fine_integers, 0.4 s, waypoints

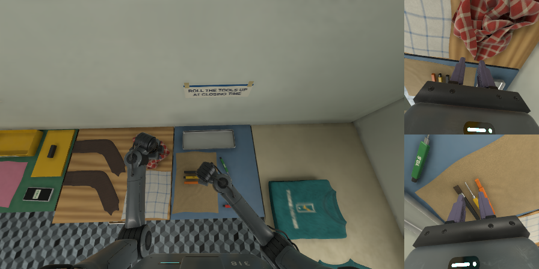R 295 -16 69, 0 0 -100, -95 30 0, 32. L 412 237 115, 0 0 -100, 100 0 0, 30. Base. Head 0 69. Camera 216 0 919, 36 0 -93, 0 -100 0
29537,-1599,6945,18596,-25314,-70,3191,41230,23724,11520,-22211,-22189,-25,3040,0,0,0,18,12000

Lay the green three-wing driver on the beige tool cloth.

33028,-7984,7976,12535,-28773,-2,3191,41224,23720,11519,-22208,-22186,-32,3041,-1,6,3,23,11998
